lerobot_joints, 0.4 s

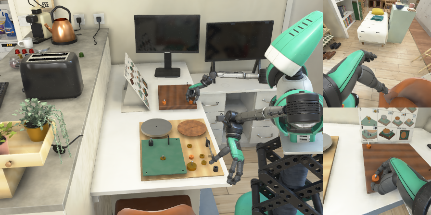R joints 21 62 -11 82 79 -45 17, 569 -444 48, 13 43 -89, 96 -29 0, 15, tips 16 25 123, 16 66 124, 6 43 72, -10 40 64, -21 39 57. L joints 0 126 1 144 -102 96 24, 347 412 215, 50 35 -79, 65 -76 7, 96, tips 15 12 123, 21 -106 124, 4 -106 125, -13 -107 122, -28 -104 102. Torso joints 205. Base. Camera 359 1374 1034, 19 -85 -49, -98 -21 -2
{"right_j1.pos": 20.6, "right_j2.pos": 61.9, "right_j3.pos": -11.2, "right_j4.pos": 82.2, "right_j5.pos": 78.6, "right_j6.pos": -44.9, "right_j7.pos": 17.1, "right_grip.pos": 16, "right_thumb_x.pos": 15.8, "right_thumb_y.pos": 24.7, "right_thumb_z.pos": 123.3, "right_index_x.pos": 15.8, "right_index_y.pos": 66.4, "right_index_z.pos": 124.3, "right_middle_x.pos": 6.3, "right_middle_y.pos": 43.2, "right_middle_z.pos": 71.9, "right_ring_x.pos": -9.8, "right_ring_y.pos": 40.2, "right_ring_z.pos": 63.6, "right_little_x.pos": -21.1, "right_little_y.pos": 39.1, "right_little_z.pos": 57.5, "left_j1.pos": 0.4, "left_j2.pos": 125.7, "left_j3.pos": 0.8, "left_j4.pos": 143.7, "left_j5.pos": -102.5, "left_j6.pos": 96.2, "left_j7.pos": 24.2, "left_grip.pos": 100, "left_thumb_x.pos": 15.0, "left_thumb_y.pos": 12.0, "left_thumb_z.pos": 123.1, "left_index_x.pos": 21.1, "left_index_y.pos": -105.6, "left_index_z.pos": 124.2, "left_middle_x.pos": 4.0, "left_middle_y.pos": -106.2, "left_middle_z.pos": 125.3, "left_ring_x.pos": -12.6, "left_ring_y.pos": -106.9, "left_ring_z.pos": 121.5, "left_little_x.pos": -28.1, "left_little_y.pos": -104.4, "left_little_z.pos": 102.2, "t1.pos": 205.0, "forward.pos": 0.0, "left.pos": 0.0, "turn_left.pos": 0.0}

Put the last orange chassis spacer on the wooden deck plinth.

{"right_j1.pos": 18.9, "right_j2.pos": 66.0, "right_j3.pos": -8.5, "right_j4.pos": 87.6, "right_j5.pos": 78.8, "right_j6.pos": -46.8, "right_j7.pos": 22.7, "right_grip.pos": 28, "right_thumb_x.pos": 14.8, "right_thumb_y.pos": 19.6, "right_thumb_z.pos": 124.4, "right_index_x.pos": 14.4, "right_index_y.pos": 76.1, "right_index_z.pos": 125.7, "right_middle_x.pos": 6.3, "right_middle_y.pos": 43.2, "right_middle_z.pos": 73.9, "right_ring_x.pos": -9.9, "right_ring_y.pos": 40.2, "right_ring_z.pos": 66.2, "right_little_x.pos": -20.7, "right_little_y.pos": 39.2, "right_little_z.pos": 60.0, "left_j1.pos": 0.5, "left_j2.pos": 125.7, "left_j3.pos": 0.7, "left_j4.pos": 143.8, "left_j5.pos": -102.5, "left_j6.pos": 96.2, "left_j7.pos": 24.1, "left_grip.pos": 100, "left_thumb_x.pos": 15.0, "left_thumb_y.pos": 11.9, "left_thumb_z.pos": 123.1, "left_index_x.pos": 21.1, "left_index_y.pos": -105.6, "left_index_z.pos": 124.2, "left_middle_x.pos": 4.0, "left_middle_y.pos": -106.2, "left_middle_z.pos": 125.3, "left_ring_x.pos": -12.6, "left_ring_y.pos": -106.9, "left_ring_z.pos": 121.5, "left_little_x.pos": -28.1, "left_little_y.pos": -104.4, "left_little_z.pos": 102.2, "t1.pos": 205.1, "forward.pos": 0.0, "left.pos": 0.0, "turn_left.pos": 0.0}
